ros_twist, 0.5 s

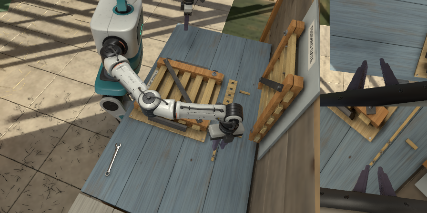R 546 -525 116, 0 0 -100, 97 24 0, 26. L 391 330 130, 0 0 -100, 0 -100 0, 38. Base. Camera 324 -980 1023, -5 58 -81, 100 8 0

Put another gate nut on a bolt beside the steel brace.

right_twist: {linear: {x: 0.000, y: 0.001, z: -0.127}, angular: {x: 0.00, y: 0.00, z: 0.00}}
right_gripper: {position: 0.026}
left_twist: {linear: {x: 0.000, y: 0.000, z: 0.000}, angular: {x: 0.00, y: 0.00, z: 0.00}}
left_gripper: {position: 0.038}
cmd_vel: {linear: {x: 0.000, y: 0.000}, angular: {z: 0.000}}
